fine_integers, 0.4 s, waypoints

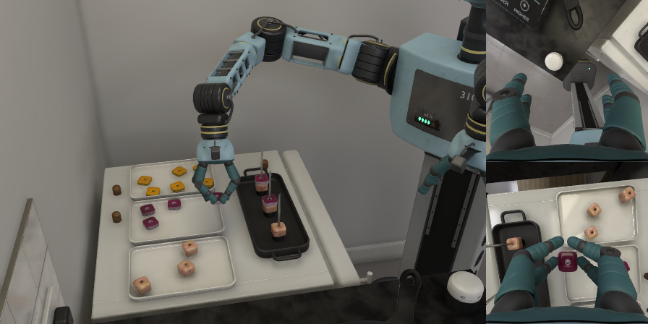R 563 -299 132, 27 31 -91, 76 -65 1, 4, tips 19 -12 128, 19 8 127, -19 23 131, -19 -21 130. L 399 164 284, 0 0 -100, 0 -100 0, 112, tips 19 66 131, 19 -66 131, -19 -66 131, -19 66 131. Base. Camera 1164 384 837, -59 -59 -56, -70 71 -1
56324,-29851,13216,-26533,-12145,-5709,368,1858,-1180,12848,1857,807,12710,-1857,2286,13055,-1857,-2086,13032,39862,16356,28372,-31399,-7,53,11170,1856,6611,13104,1857,-6605,13106,-1857,-6606,13105,-1857,6614,13101,0,0,0

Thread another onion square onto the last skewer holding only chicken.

48618,-20318,18203,-25727,-13342,-5392,299,1858,-1242,12780,1857,821,12666,-1857,752,12601,-1857,-714,12590,39861,16377,28366,-31406,-4,33,11170,1856,6610,13104,1857,-6605,13106,-1857,-6606,13105,-1857,6614,13101,10,-5,-2
